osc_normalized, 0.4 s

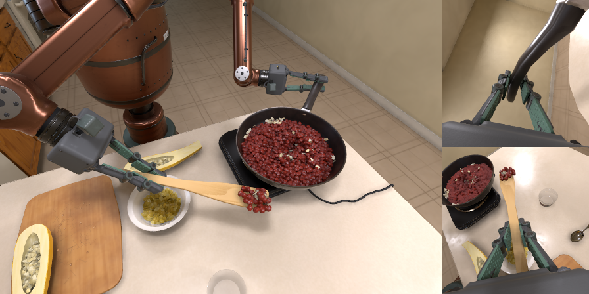R 518 -509 1135, 61 22 -76, 33 -94 0, 18. L 790 86 1071, 98 20 1, 1 2 -100, 25. Camera 760 -699 1548, -27 60 -75, 92 40 -1

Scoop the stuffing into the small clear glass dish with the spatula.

[-0.098, -0.223, -0.197, -0.010, 0.019, -0.192, 0.99, 0.000, 0.000, 0.000, 0.000, 0.000, 0.000, 0.99]
